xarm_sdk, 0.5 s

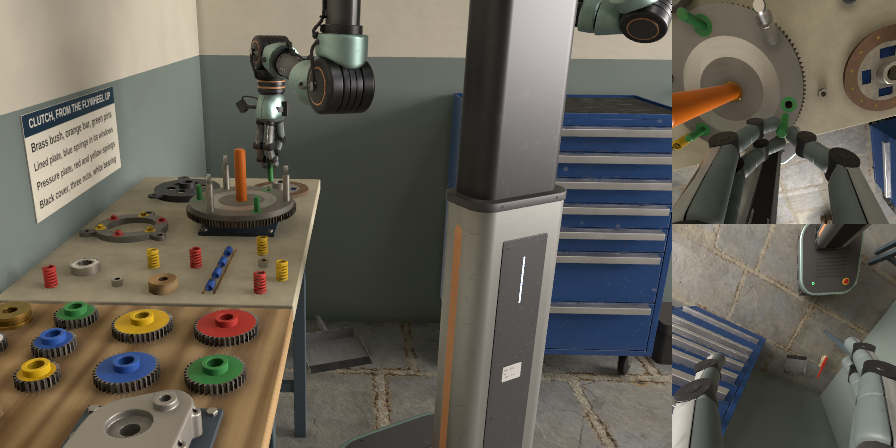R 301 -339 227, 0 0 -100, 0 100 0, 126, tips 0 -75 146, 12 74 147, -12 74 147. L 364 252 129, -2 2 -100, 64 -77 -3, 1, tips 0 10 146, 12 -12 147, -12 -5 145. Base. Camera -925 785 455, 83 -45 -32, -47 -88 1
right.set_servo_cartesian([300.8, -338.6, 227.2, -179.9, 0.1, -180.0])
right.set_gripper_position(850)
right.move_thumb(0.0, -74.9, 145.6)
right.move_index(11.5, 73.7, 146.7)
right.move_middle(-11.5, 73.7, 146.7)
left.set_servo_cartesian([364.5, 251.9, 128.7, -178.3, -0.1, 39.8])
left.set_gripper_position(10)
left.move_thumb(0.0, 10.0, 145.6)
left.move_index(11.5, -11.9, 147.4)
left.move_middle(-11.5, -5.2, 145.1)
base.move(0.0, 0.0, 0.0)

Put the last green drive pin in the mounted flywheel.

right.set_servo_cartesian([301.5, -339.0, 226.9, -179.9, 0.1, -180.0])
right.move_index(11.5, 73.6, 146.8)
right.move_middle(-11.5, 73.6, 146.8)
left.set_servo_cartesian([376.2, 252.4, 111.1, -175.9, -1.6, 39.8])
left.set_gripper_position(0)
left.move_thumb(0.0, 5.8, 144.1)
left.move_index(11.5, -5.2, 145.2)
left.move_middle(-11.5, -5.4, 144.7)
